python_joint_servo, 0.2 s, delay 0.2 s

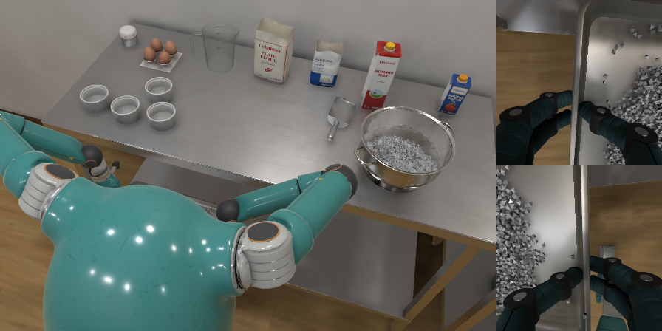R joints 87 41 -106 127 -133 59 27, 266 -46 683, 0 19 -98, 0 -98 -19, 1, tips 0 -4 144, 12 14 146, -12 14 146. L joints 69 88 -96 120 -110 38 -35, 320 325 679, 0 -18 -98, 0 -98 18, 2, tips 0 8 144, 12 -12 147, -12 -12 147. Torso joints 431. Camera -303 -300 1866, 60 17 -78, 30 -95 2
right.servo_j([1.519, 0.724, -1.843, 2.215, -2.324, 1.027, 0.472])
right.gripper.move(0.001)
right.move_thumb(0.000, -0.004, 0.144)
right.move_index(0.012, 0.014, 0.146)
right.move_middle(-0.012, 0.014, 0.146)
left.servo_j([1.208, 1.533, -1.668, 2.101, -1.914, 0.670, -0.620])
left.gripper.move(0.002)
left.move_thumb(0.000, 0.008, 0.144)
left.move_index(0.012, -0.012, 0.147)
left.move_middle(-0.012, -0.012, 0.147)
torso.move(0.431)

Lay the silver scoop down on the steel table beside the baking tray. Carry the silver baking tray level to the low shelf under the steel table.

right.servo_j([1.470, 0.956, -1.949, 2.233, -2.413, 0.872, 0.334])
right.gripper.move(0.000)
right.move_thumb(0.000, 0.003, 0.140)
right.move_index(0.012, -0.003, 0.139)
right.move_middle(-0.012, -0.003, 0.138)
left.servo_j([1.200, 1.286, -1.626, 2.101, -2.120, 0.800, -0.302])
left.gripper.move(0.000)
left.move_thumb(0.000, -0.002, 0.140)
left.move_index(0.012, 0.005, 0.138)
left.move_middle(-0.012, 0.007, 0.137)
